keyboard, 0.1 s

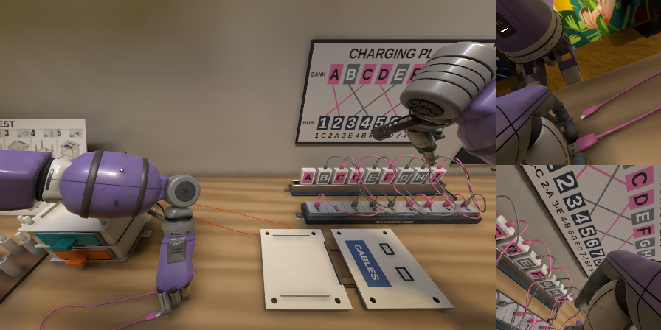R 387 188 337, 60 79 -8, 26 -11 96, 14, tips 15 27 124, 15 67 125, 7 44 74, -10 41 66. L -166 442 178, -16 99 -4, -23 0 97, 12, tips 17 -28 107, 18 -66 108, 7 -44 73, -10 -40 65. Base. Head 0 33. Camera 440, 0 54 84, 100 0 0

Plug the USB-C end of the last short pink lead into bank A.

L> d1 r1 l2
